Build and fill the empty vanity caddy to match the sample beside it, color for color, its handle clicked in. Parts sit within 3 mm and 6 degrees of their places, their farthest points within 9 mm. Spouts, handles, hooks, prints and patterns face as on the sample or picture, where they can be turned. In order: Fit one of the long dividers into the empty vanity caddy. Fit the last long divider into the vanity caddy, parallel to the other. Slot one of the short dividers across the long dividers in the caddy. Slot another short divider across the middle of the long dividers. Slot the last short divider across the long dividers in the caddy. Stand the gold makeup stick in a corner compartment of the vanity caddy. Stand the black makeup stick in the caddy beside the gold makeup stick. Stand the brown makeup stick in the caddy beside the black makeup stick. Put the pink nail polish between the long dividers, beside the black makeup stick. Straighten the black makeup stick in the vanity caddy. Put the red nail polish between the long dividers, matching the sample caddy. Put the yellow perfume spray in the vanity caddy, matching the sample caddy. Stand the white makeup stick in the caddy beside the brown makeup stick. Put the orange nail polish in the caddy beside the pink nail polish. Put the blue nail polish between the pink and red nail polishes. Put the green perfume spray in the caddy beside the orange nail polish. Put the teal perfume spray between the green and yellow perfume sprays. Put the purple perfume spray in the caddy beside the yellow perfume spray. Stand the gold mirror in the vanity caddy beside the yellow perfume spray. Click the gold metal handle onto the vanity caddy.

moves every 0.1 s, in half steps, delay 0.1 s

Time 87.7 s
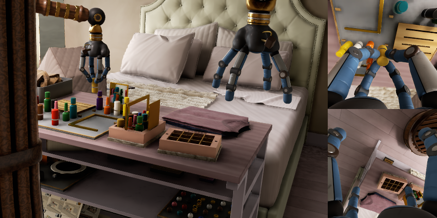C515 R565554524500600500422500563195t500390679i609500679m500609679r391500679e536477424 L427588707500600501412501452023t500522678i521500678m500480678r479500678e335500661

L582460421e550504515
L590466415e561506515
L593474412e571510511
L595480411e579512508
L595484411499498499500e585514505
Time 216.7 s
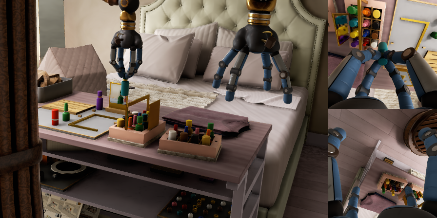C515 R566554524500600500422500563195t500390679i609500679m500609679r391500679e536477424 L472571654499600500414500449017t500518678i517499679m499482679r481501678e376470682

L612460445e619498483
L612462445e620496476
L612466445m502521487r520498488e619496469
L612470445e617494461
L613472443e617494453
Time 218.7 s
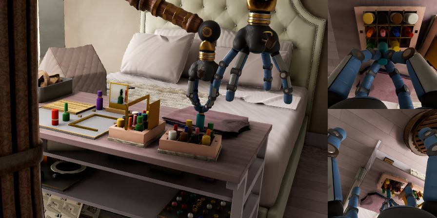C515 R566554523500600500422500563195t500390679i609500679m500609679r391500679e536477424 L543596620499600500414499449017t500518678i517500679m499482679r481501678e447485638

L496516501
hold
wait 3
L496498499
L496496499
L494496500
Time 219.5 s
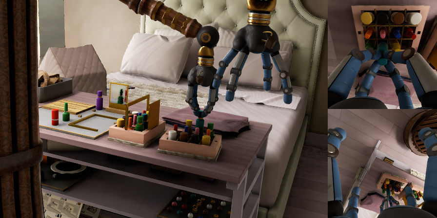C515 R566554524500600500422500563195t500390679i609500679m500609679r391500679e536477424 L543598620500600500414500449017t500518678i517500679m499482679r481501678e447487637

hold
L496498499
hold
Li479502487r519499489
L497504497
L497514497
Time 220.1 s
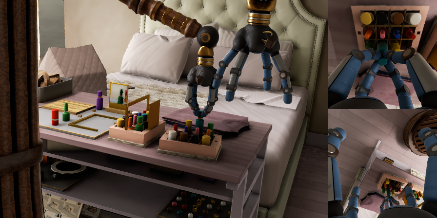C515 R566554524500600500422500563195t500390679i609500679m500609679r391500679e536477424 L542598620500600500414500449017t500518678i517500679m499482679r481501678e447487637

L497526497
L497532500500500500500
L496530501
L496524499
L497516500
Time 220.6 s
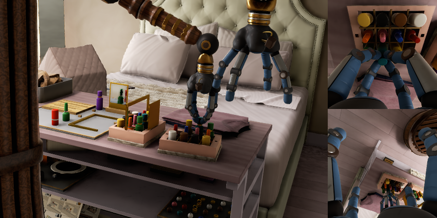C515 R566554524500600500422500563195t500390679i609500679m500609679r391500679e536477424 L542606620499600500414499450017t500518678i517500679m499482678r481501678e449491632

L497510500
L496504499
L496502499
hold
hold
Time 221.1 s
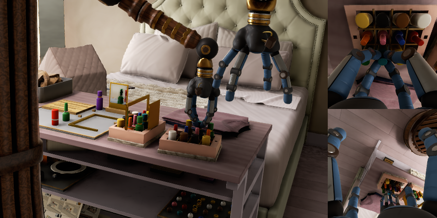C515 R566554524500600500422500563195t500390679i609500679m500609679r391500679e536477424 L543609620500600500414500450017t500518678i517500679m499482678r481501678e449492630

hold
L497498500t500492496i489501494m501511494r510499495
L497500500t500501500i499500500m500501500r501500500
L496498499i501500500m500499500r499500500e511494491
Lt500502500i501500500m500499500r498500500
L497498500t500501499i502500499m500498499r498500499
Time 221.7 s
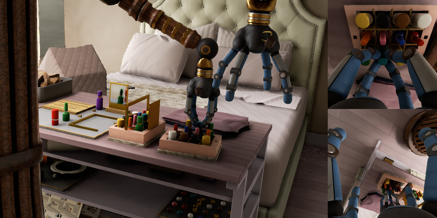C515 R566554524500600500422500563195t500390679i609500679m500609679r391500679e536477424 L543609620500600500414500450021t500520679i519500679m499480679r479501679e449491631

L497494500t500502499i502500499m500497499r498500499
L496482499t500509500i511500500m500491500r491499500
L493470501t500510500i511500500m500490500r490499500
L483456514t500508501r492499501
L469448528r497500501
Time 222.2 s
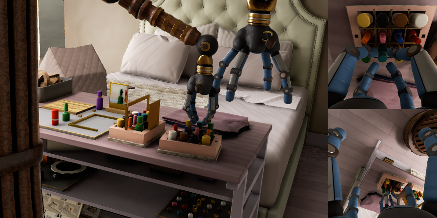C515 R566554524500600500422500563195t500390679i609500679m500609679r391500679e536477424 L541603621500600500414500450040t500530678i529500678m499471678r470500678e447489636

L446446548e454476572
L425450567e434476584
L413458579e421480585
L407466585e415482577
L405470587e413484568
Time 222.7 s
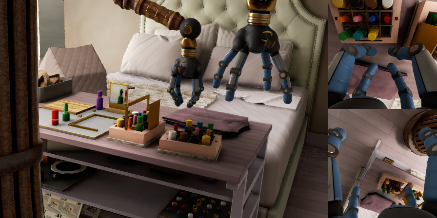C515 R566554524500600500422500563195t500390679i609500679m500609679r391500679e536477424 L522591639501600501414501450043t500531679i531500678m499469678r469500679e426483660

L405474587e412484560
L404478588e411486553
L403480589e411484547
L403484589e412482540
L404486588e415480534
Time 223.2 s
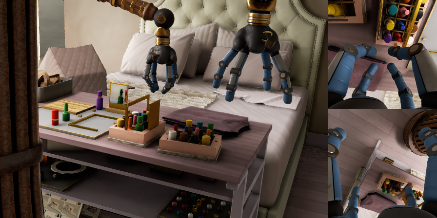C515 R566554524500600500422500563195t500390679i609500679m500609679r391500679e536477424 L497585663501600500414501450043t500531679i531500678m499469678r469500679e399478675

L404490588e417484527
L404490588e417486521
L404492588e418486517
L404494588e422486513
L404496588e426488509
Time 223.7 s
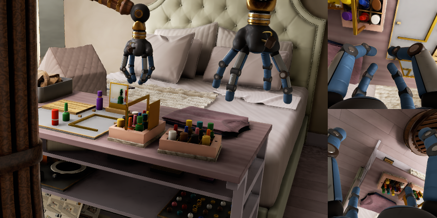C515 R566554524500600500422500563195t500390679i609500679m500609679r391500679e535477424 L471583687500600500414500450043t500531679i531500678m499469678r469500679e374473681

L404498588e431488504
L404504588e435492500
L404508588e441494497
L405512587e450498496
L408516584e458502494
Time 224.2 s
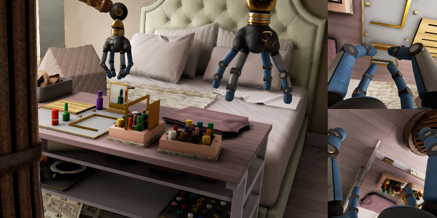C515 R566554524500600500422500563195t500390679i609500679m500609679r391500679e535477424 L445585711500600500414500450043t500531679i531500678m499469678r469500679e355471681

L417522575e470510493
L428530564e482516493
L448538547e499524493
L468546530e508528491
L483550514e520530491
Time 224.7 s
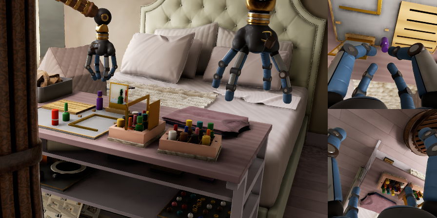C515 R565554524500600500422500563195t500390679i609500679m500609679r391500679e536477424 L428594727500600499414500450043t500531679i531500678m499469678r469500679e349475678

L494550500
L500538497
L497524497
L497510500
hold
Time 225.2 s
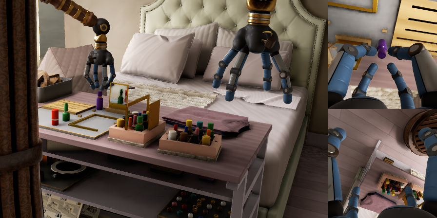C515 R566554524500600500422500563195t500390679i609500679m500609679r391500679e536477424 L428604727500600500414500450043t500531679i531500678m499469678r469500679e352481676

hold
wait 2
L500498497
L501500499
hold
L499498499
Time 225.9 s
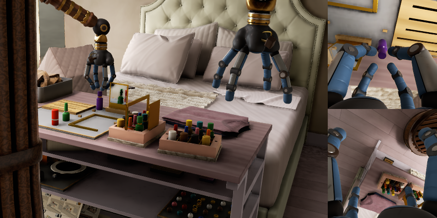C515 R566554524500600500422500563195t500390679i609500679m500609679r391500679e536477424 L428604728500600500414500450043t500531679i531500678m499469678r469500679e353481676

hold
hold
L499512499t500494500i496500501m501504501r505500500
L499526499
L499532499t500494500i495500500m501504500r505500500
L497526500t500494500i494500500m500506500r506500500
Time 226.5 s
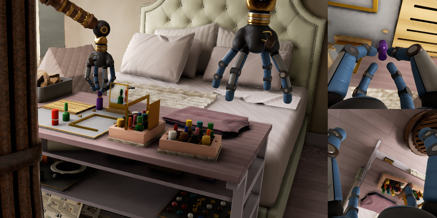C515 R566554524500600500422500563195t500390679i609500679m500609679r391500679e536477424 L428608727500600500414500450035t500526679i528500680m500472679r473500679e355484675

L496520499t500494500i494500500m500506500r505500500
L497512497t500494500i494500500r506500500
L499504499t500494499i494500499m500506499r506500499
Lt500494499i494500499m500506499r506500499
Lt500499500i494500500m500501500r501500500
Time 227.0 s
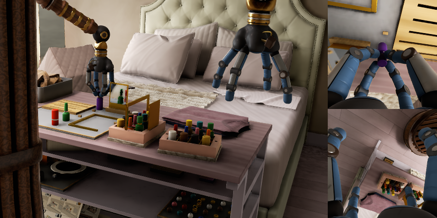C515 R566554524500600500422500563195t500390679i609500679m500609679r391500679e536477424 L428612727500600500414500450020t500518679i520500679m500478679r480500679e356486675

Lt500497498i495500497m500505497r505500497
Lt500491494i488500492m500514492r514500492
L497500500t500488493i485500490m500517490r518500490
Lr516500491
L499496499t500490495e507494504
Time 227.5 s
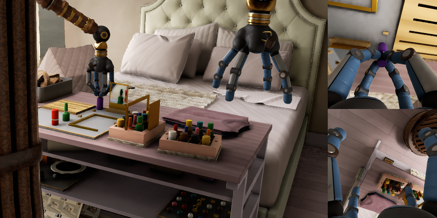C515 R566554524500600500422500563195t500390679i609500679m500609679r391500679e536477424 L428612728500600500414500450018t500517678i518500678m500480678r481500678e356487674

L499490499m499515492
L499480499
L499468499
L497446500
L496424499t500489494i485500492m499516491r516500491e475456514
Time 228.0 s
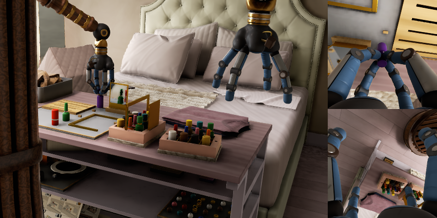C515 R566554524500600500422500563195t500390679i609500679m500609679r391500679e536477424 L428607727500600500414500450017t500517678i518500678m500480678r481500678e353482676

L497404497t500487493i483500490m499519490r519500489e473442518
L499396499t500486492i481500489m499521489r521500488e475440517
L499402499t500485492i480500488m499522488r522500487e480448514
L501416496e489458511
L514430483e499466510
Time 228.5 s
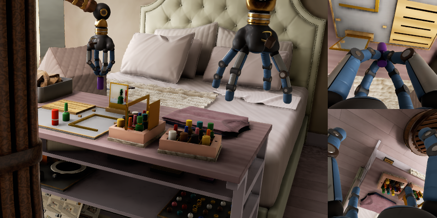C515 R565554524500600500422500563195t500390679i609500679m500609679r391500679e536477424 L428581727500600501414500449017t500516678i518500678m500480679r482500678e344466680

L531440463e507470510
L554450438e523476511
L573458418e537482511
L585468406e551492511
L586476405e558498510
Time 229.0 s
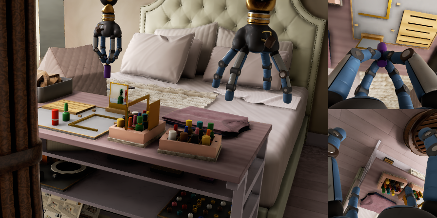C515 R565554524500600500422500563195t500390679i609500679m500609679r391500679e536477424 L442567712500600500414500449017t500516679i518500678m500480679r482500678e350460683

L586484402e568504508
L586488402e574508505
L586492402e579510503
L586496402e583514498
L586500402e588518494
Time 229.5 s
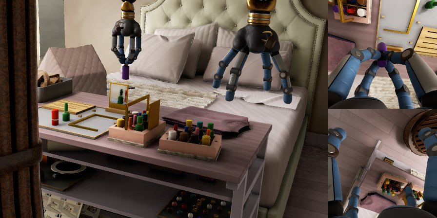C515 R566554524500600500422500563195t500390679i609500679m500609679r391500679e536477424 L466564686500600500414500449017t500516679i518500678m500480679r482500678e370461684

L585502401e592518490
L585504404e598520484
L585508404e598522479
L585512404e602524471
L585514404i480499488m499522487r521501487e603524464
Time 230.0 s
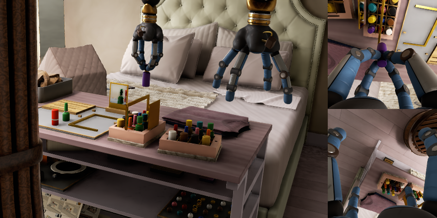C515 R566554524500600500422500563195t500390679i609500679m500609679r391500679e536477424 L491566659499600500414499450017t500516679i518500678m500480679r482500678e396467679

L585518404e602526457
L582524404e603528450
L578530411e596528446
L569538419e585530443
L555546436e569530447
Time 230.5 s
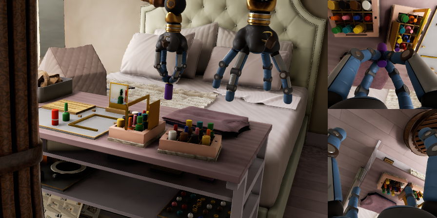C515 R566554524500600500422500563195t500390679i609500679m500609679r391500679e536477424 L514573634499600500414499449017t500516679i518500678m500480679r482500678e423474666

L538552453
L518560476
L504566493
L496564501e507534476
L496556501e508526477
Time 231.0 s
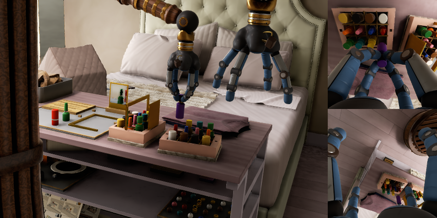C515 R566554524500600500422500563195t500390679i609500679m500609679r391500679e536477424 L522590625499600500414499450017t500516679i518500678m500480679r482500678e430483656

L497538500e508518483
L496524499
L496510501
hold
hold
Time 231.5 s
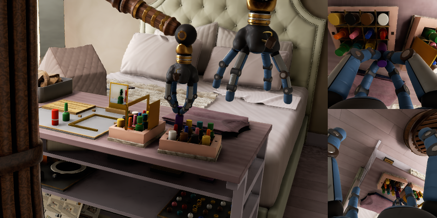C515 R566554524500600500422500563195t500390679i609500679m500609679r391500679e536477424 L522598625500600500414500450017t500516679i518500678m500480679r482500678e431486654

hold
hold
hold
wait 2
L493510501
L490524501
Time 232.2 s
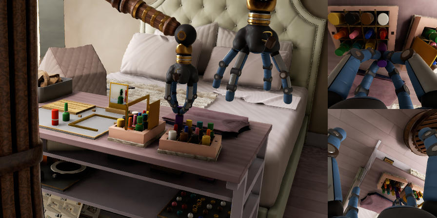C515 R566554524500600500422500563195t500390679i609500679m500609679r391500679e536477424 L522599625500600500414500450017t500516679i518500678m500480679r482500678e430487654

L492534500
L496536499
L496532499
L497524500
L499516499
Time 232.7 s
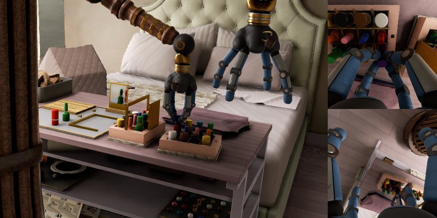C515 R566554524500600500422500563195t500390679i609500679m500609679r391500679e536477424 L521608625500600500414499450017t500516679i518500678m500480679r482500678e431492651

L497510500e510500490
L497506500
L497502500
Lt500485491i481499489r521502488
hold
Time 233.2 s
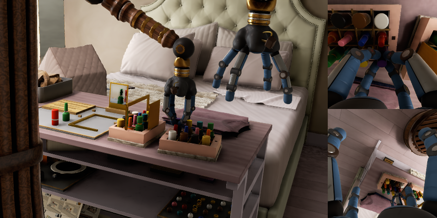C515 R566554524500600500422500563195t500390679i609500679m500609679r391500679e536477424 L521610625500600500414500450017t500516678i518500678m500480679r482500678e431492650

hold
L497498500t500492496i490500495m500512494r511501494
L497500500t500500501i500501500m500501500r501500500
L497498500t500501500i501500500m500499500r499500500
Lt500502500i502500500m500498500r498500500
L497498500t500502499i502500499m500498499r498500499
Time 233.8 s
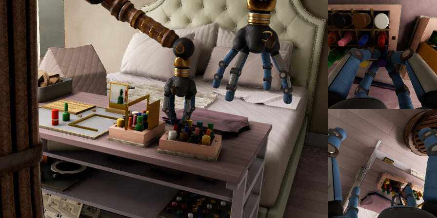C515 R566554524500600500422500563195t500390679i609500679m500609679r391500679e536477424 L521610625500600500414500450020t500518679i520500679m500478679r480500679e431492650

L497494500t500502499i502500499m500498499r498500499
L497482500t500510500i508500500m500492500r492500500
L497470500
L497450500m500496501
L494434503m500499500e497468525
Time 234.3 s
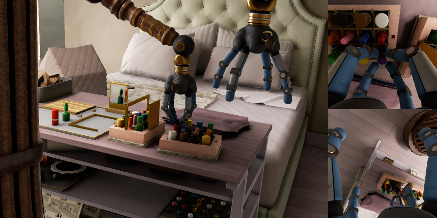C515 R566554524500600500422500563195t500390679i609500679m500609679r391500679e536477424 L521606625500600500414500449037t500528679i527500678m500471679r473500679e430489652

L483432517500492500500e486466534
L468438538499482501500e469472540
L454448561499474501500e449478545
L441460577499468501500e436484547
L434472584499464501500e428488544
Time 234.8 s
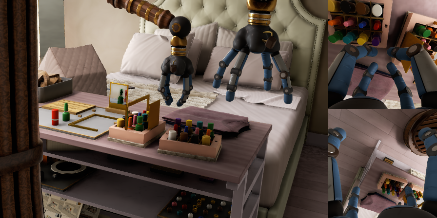C515 R566554524500600500422500563195t500390679i609500679m500609679r391500679e536477424 L514590635500600500422500437038t500529679i529500679m500471679r471500679e418482665

L434478586500462500500e429492537
L435484585500464500500e432496531
L435486585500464500500e434496527
L434490586499462501500e435498523
L434492586499462501500e436498519
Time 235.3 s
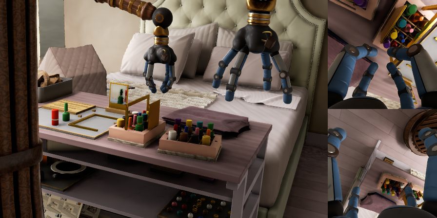C515 R566554524500600500422500563195t500390679i609500679m500609679r391500679e536477424 L497585659500600500449500414038t500529679i529500679m500471679r471500679e396480675

L434496586501464501500e439500516
L434496586501464501500e441500511
L435498585500462500500e443502509
L435500585500462500500e448500507
L435504585501464501500e452502503
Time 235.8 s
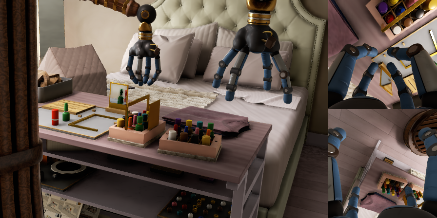C515 R566554524500600500422500563195t500390679i609500679m500609679r391500679e536477424 L479584683500600499483499402038t500529679i529500679m500471679r471500679e378480678

L434504586501464501500e456502502
L434506586500462500500e460504500
L435508585501462499500e465506499
L438510579503466500500e472506497
L444512571501470501500e483506497
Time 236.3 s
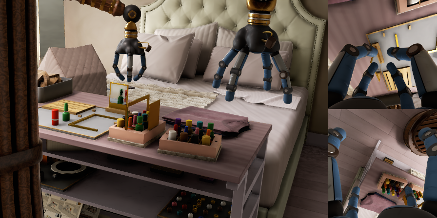C515 R566554524500600500422500563195t500390679i609500679m500609679r391500679e535477424 L462586707500600500518500402038t500529679i529500679m500471679r471500679e366481678

L455512560500474500500e492508497
L465514547501480499500e497510497
L476514530503488500500
L484510516501494501500
L492506506500496500500
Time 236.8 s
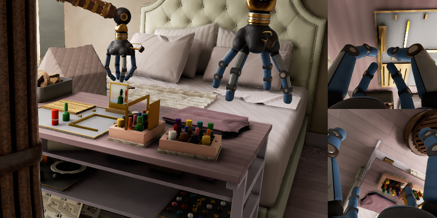C515 R566554524500600500422500563195t500390679i609500679m500609679r391500679e536477424 L452590720500600500536500407038t500529679i529500679m500471679r471500679e364483677

hold
hold
hold
L500512500t500495500i496500500m500504500r505500500
L501526499
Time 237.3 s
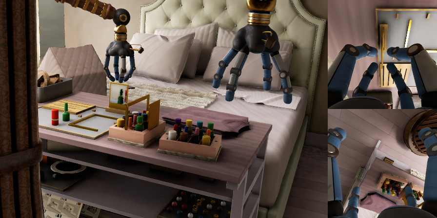C515 R566554524500600500422500563195t500390679i609500679m500609679r391500679e536477424 L452592720500600500538500407037t500528679i528500679m500472679r472500679e364484677

L500528497t500494500i496500500m500505500r505500500
L497522497503502500500t500494500i495500500m500505500r505500500
L496516496t500495500m500505500r505500500
L496508493t500494500i495500500m500505500r505500500
L493502493t500494500i495500500m500505500r506500500
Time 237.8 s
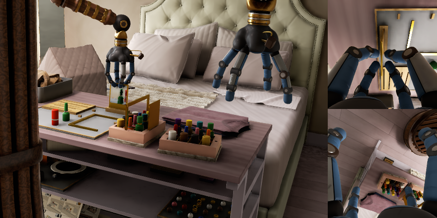C515 R566554524500600500422500563195t500390679i609500679m500609679r391500679e536477424 L452597719500600500537501407021t500519679i522500679m500479679r479500679e366487675

L494500494t500494500i495500500m500505500r506500500
L496498496t500494500i495500500m500505500r506500500
Lt500494500i495500500m500505500r506500500
Lt500499500i494500500m500506500r506500500
Lt500500499i499500499m500501499r506500499
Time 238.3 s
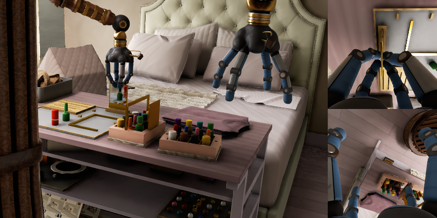C515 R566554524500600500422500563195t500390679i609500679m500609679r391500679e536477424 L452597719500600501537501407009t500512680i517500680m500484680r486500680e365487675

Lt500492495i490501494m499510494r510500494
L499498499t500479488i474501483m499526483r526499482
L499486499t500469479i461501470m499539470r538499468e506490506
L499470499t500468477i459502466m498542466r542500464e500482508
L503450494e494474511
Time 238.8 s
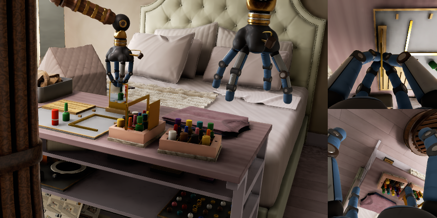C515 R566554524500600500422500563195t500390679i609500679m500609679r391500679e536477424 L452595718500600501537501407002t500509678i513498678m502487678r490499678e364485676

L513434484500498500500i460503467r540501465e496472513
L535426462e510472513
L554426440499498499500m497540467e524474513
L569430425499496501500e538476510
L576438418499496501500e554482508
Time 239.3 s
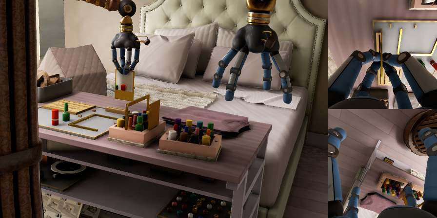C515 R565554524500600500422500563195t500390679i609500679m500609679r391500679e536477424 L463576707500600501539501408002t500509678i513498678m502488678r490499678e366478679

L582444415500496500500e562484505
L582448415499496499500i461504468m496540467e566488501
L582454412499496499500e574492497
L582458412499496499500e579490494
L582460409500496500500e586490490
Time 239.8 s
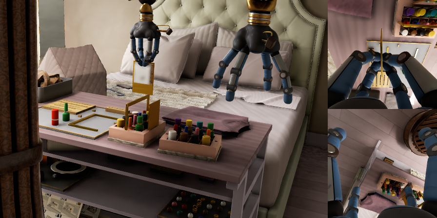C515 R566554524500600500422500563195t500390679i609500679m500609679r391500679e536477424 L487563683500600501543501410002t500509678i513498678m502488678r490499678e383474680

L583462411500496500500e590492486
L585466409e593494480
L585470409499496499500e593494474
L586474408499496499500i461505468m495540467e597494467
L585478409499496499500e599496460
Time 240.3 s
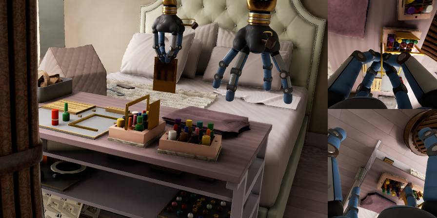C515 R566554524500600500422500563195t500390679i609500679m500609679r391500679e536477424 L511555658499600500546501411002t500509678i513498678m502488678r490499678e408471674

L585482409500496500500e600494453
L582488409501496499500e600494447
L579496415500496497500e589500445
L569506425e579504443
L552522442500498497500e562510449
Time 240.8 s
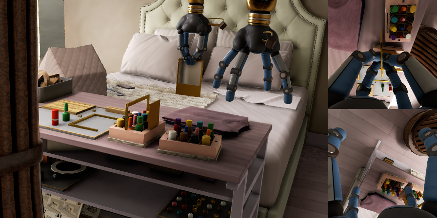C515 R566554524500600500422500563195t500390679i609500679m500609679r391500679e536477424 L534553634499600500549500413002t500509678i513498678m502488678r490500678e433471660

L535536459501498499500
L515556479t501470478i461506468m494540467r541501464
L504570493
L496580501e507536476
L494582500500500497500e508536475
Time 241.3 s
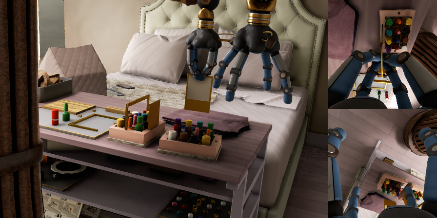C515 R566554524500600500422500563195t500390679i609500679m500609679r391500679e536477424 L540570629499600500550501413002t500509678i513498678m502488678r490500678e440478651

L496572501e506532475
L497556500e507526476
L496536499e507518482
L496522499e507512487
L496508501t501470478i461507469m493539468
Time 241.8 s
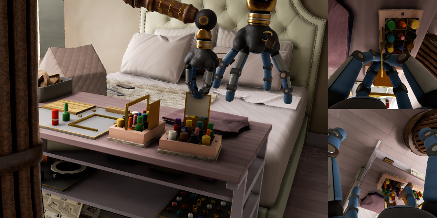C515 R566554524500600500422500563195t500390679i609500679m500609679r391500679e536477424 L540584629500600500550501413002t500509678i513498678m502488678r490500678e441484647

hold
hold
hold
L496498499499500499500
L494500497499502499500
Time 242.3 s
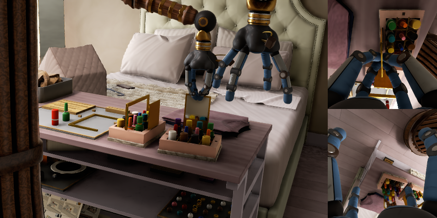C515 R566554524500600500422500563195t500390679i609500679m500609679r391500679e536477424 L540585629500600500550500413002t500509678i513499678m502488678r490500678e440485647

L494502497499502499500
L496502499
L497502500
L496504499t501470477i462508469m492539468r542500463
L496508499t501470477
